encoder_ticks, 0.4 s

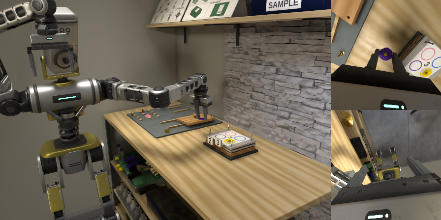R joints 157 13 -115 74 -27 105 -125, 337 -52 452, 0 0 -100, 0 -100 0, 110. L joints 87 22 84 91 -87 -91 -2, 218 645 118, -4 10 -99, 93 36 0, 36. Torso joints 407. Base. Camera 1311 -124 571, -85 43 -29, 46 89 -4
3835,2193,737,2895,1740,3243,625,110,3041,2302,3002,3079,1053,1010,2030,36,407,0,0,2048

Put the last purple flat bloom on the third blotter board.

3835,2193,737,2894,1740,3243,625,110,3037,2273,2989,2848,1066,1014,2239,34,407,0,0,2048
